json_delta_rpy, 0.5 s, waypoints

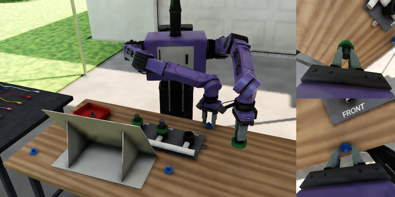R 397 168 32, 0 0 -100, -48 -88 0, 36. L 672 251 161, 0 0 -100, -99 -12 0, 23. Base. Camera 1519 24 799, -86 -12 -49, -10 99 -6

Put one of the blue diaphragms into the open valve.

{"right": {"position": {"x": 0.2, "y": -0.2, "z": -0.4}, "rotation": {"roll": -0.1, "pitch": 0.1, "yaw": 0.3}, "grip": 0.01}, "left": {"position": {"x": 0.2, "y": -0.5, "z": -0.2}, "rotation": {"roll": 0.2, "pitch": -0.2, "yaw": -0.2}, "grip": 0.12}, "base": {"forward": -0.1, "left": 0.0, "turn_left": 0.0}}
